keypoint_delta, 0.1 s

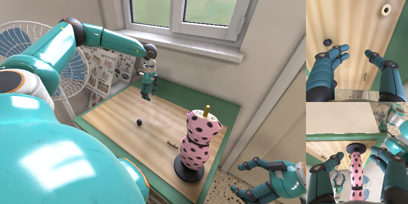R 261 442 176, -46 83 31, -56 0 -83, 64, tips 0 -41 145, 12 40 147, -12 40 147. L -18 445 612, 0 100 -1, 58 1 82, 38, tips 0 28 145, 12 -27 147, -12 -27 147. Base. Camera 564, -1 63 78, 100 1 0

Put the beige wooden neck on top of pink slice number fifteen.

R500500500503500504498500496m500500500 L485533552504499504499500497t500500500i500500500m500500500 B500500500
